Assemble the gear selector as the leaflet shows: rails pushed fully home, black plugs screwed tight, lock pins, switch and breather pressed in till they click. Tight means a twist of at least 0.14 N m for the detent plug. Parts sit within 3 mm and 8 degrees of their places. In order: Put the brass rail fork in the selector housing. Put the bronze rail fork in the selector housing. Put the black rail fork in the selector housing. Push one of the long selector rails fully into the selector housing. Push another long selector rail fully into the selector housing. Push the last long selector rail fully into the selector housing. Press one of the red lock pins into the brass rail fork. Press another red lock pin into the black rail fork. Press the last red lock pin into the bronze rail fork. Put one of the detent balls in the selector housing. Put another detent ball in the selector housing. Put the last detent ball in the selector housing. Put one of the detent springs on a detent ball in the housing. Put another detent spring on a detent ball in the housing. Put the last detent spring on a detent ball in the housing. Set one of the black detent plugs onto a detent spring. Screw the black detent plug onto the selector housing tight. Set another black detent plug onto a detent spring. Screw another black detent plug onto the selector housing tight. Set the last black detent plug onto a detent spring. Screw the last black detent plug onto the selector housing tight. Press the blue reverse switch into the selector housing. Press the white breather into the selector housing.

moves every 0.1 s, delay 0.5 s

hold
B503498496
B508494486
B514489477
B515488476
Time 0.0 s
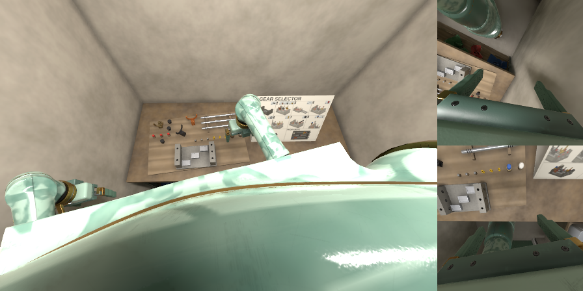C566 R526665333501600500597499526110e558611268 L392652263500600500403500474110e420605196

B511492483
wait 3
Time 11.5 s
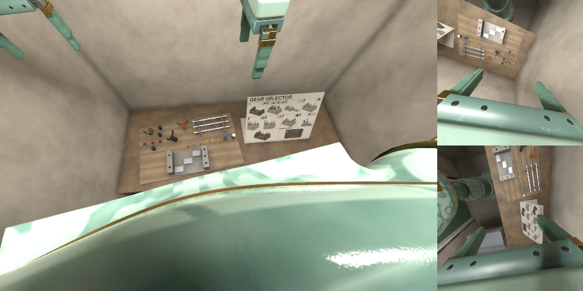C566 R519563332500600500484500599110e585487310 L404563335500600500403500476110e388499265

R500520499e502525503 L501521500e498524501
R501519499e501522502 L501519500e499523501
R501518500e501522501 L500517499e499521500
R500519500e501523502 L500519499e499523500
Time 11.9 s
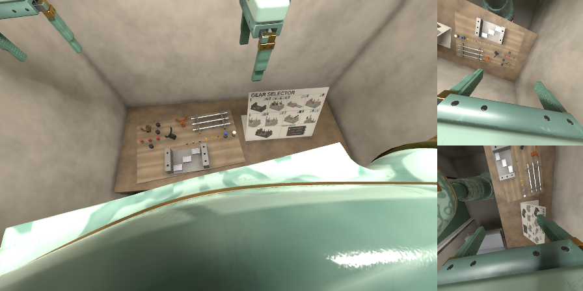C566 R519564332500600500484500599110e586491313 L404564335500600500403500476110e386502265

R499519499e500523502 L500520499e499523501
R500521499e501524502 L500521500e499523501
R500520499e501524502 L500520500e499523501
R500520500e501524502 L500520500e499523501
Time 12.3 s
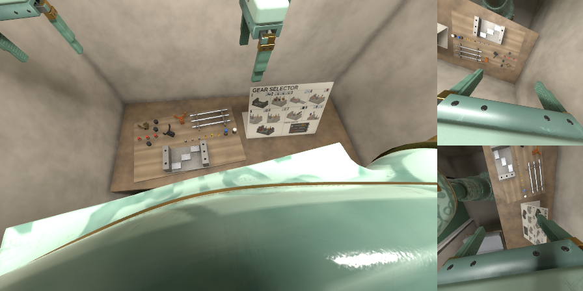C566 R519565331500600500484500599110e587493313 L404565335500600500403500476110e385504265

R500520500e501523502 L500519499e499522501
R501520499e501523502 L500520499e499523501
R501521499e501524502 L500521499e499523501
R500521500e500524502 L501521500e499523501
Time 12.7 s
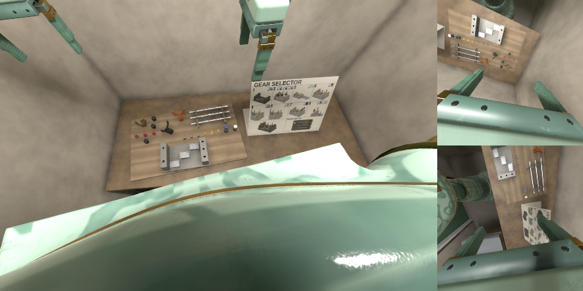C566 R519564331500600500484500599110e587494314 L404564335500600500403500476110e385505265

R500521500e500524502 L501520500e499524501
R500521500e501525503 L500521499e498525501
R500520499e501524503 L500521499e498524501
R500520499e501523502 L500520499e498522501
